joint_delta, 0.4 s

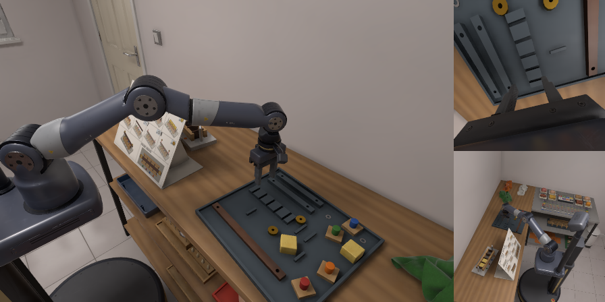R joints 36 73 24 0 83 -119, 602 -392 87, 0 1 -100, -99 12 0, 52. Torso joints 575. Base. Camera 70 -800 649, 55 61 -57, 74 -67 0

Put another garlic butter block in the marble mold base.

R501506502496485499500 B500500500
